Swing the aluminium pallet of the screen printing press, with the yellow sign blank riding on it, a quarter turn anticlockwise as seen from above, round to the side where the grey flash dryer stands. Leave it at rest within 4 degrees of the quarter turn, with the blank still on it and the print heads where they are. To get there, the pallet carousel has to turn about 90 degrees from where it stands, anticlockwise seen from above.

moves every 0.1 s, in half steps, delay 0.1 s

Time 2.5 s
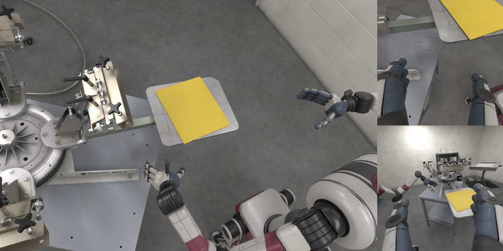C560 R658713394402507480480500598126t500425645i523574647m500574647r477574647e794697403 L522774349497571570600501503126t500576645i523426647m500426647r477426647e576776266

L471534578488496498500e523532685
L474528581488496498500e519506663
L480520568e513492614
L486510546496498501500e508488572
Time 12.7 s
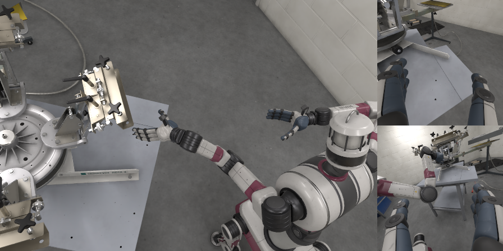C560 R652769406403514478482523596126t500425645i523574647m500574647r477574647e786743422 L501773394430547555562501578126t500576645i523426647m500426647r477426647e599801365

L425534439505486509500e477512482
L425532439503486509500e479502490
L427532441503486507500e474504483
R500500500 L425532441505486507500e466510472
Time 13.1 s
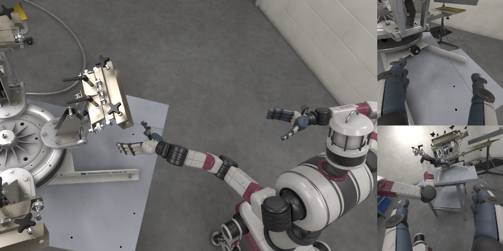C560 R652769406403514478482523596126t500425645i523574647m500574647r477574647e786743422 L485780381423541549554501584126t500576645i523426647m500426647r477426647e593802361

L423534440505486507500
L423532442503486507500
L420532444503486507500
L420532446503488507500
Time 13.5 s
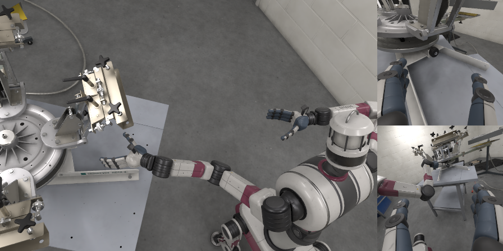C560 R652769406403514478482523596126t500425645i523574647m500574647r477574647e786743422 L468787368417536542546501589126t500576645i523426647m500426647r477426647e584804353

L420530448503488509500
L417530451503488507500
L414530455503490507500
L412528459503490507500
